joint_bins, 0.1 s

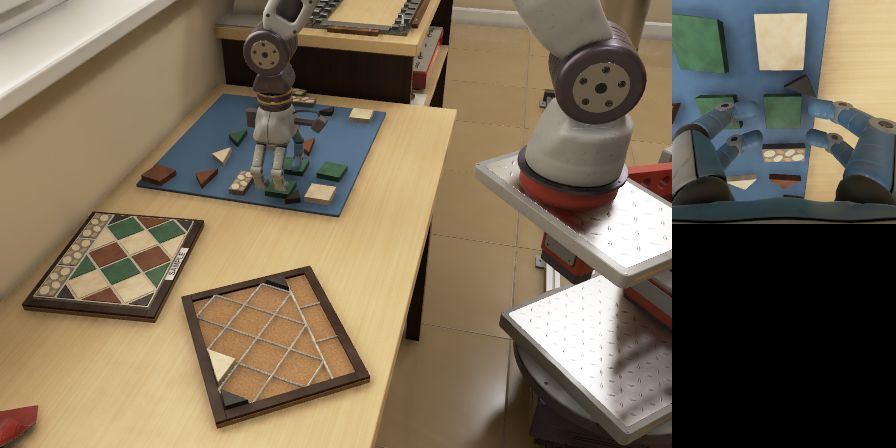R joints 37 36 114 0 30 -85, 709 -302 36, 0 1 -100, 67 74 0, 48, tips 19 -32 131, 18 32 131, -18 32 131, -18 -32 131. Torso joints 317. Base. Camera 1085 645 670, -37 -72 -59, -89 46 0

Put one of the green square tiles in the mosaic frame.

128 128 128 128 128 128 98 128 128 128 128 128 128 128 128 128 128 128 128 128 128 128 128
